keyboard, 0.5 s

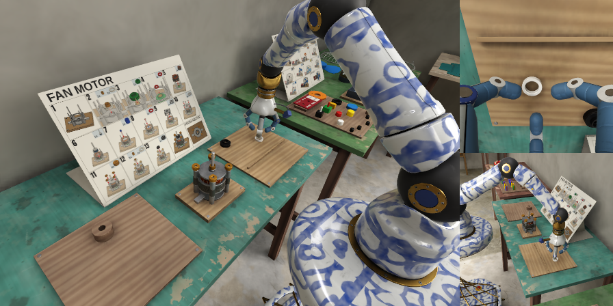R 147 508 776, 0 100 0, -94 0 -34, 42, tips 0 -29 133, 25 14 133, -25 15 132. Base. Camera 542, 5 62 79, 100 -8 0

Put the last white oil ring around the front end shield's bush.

> d3 f12 w5
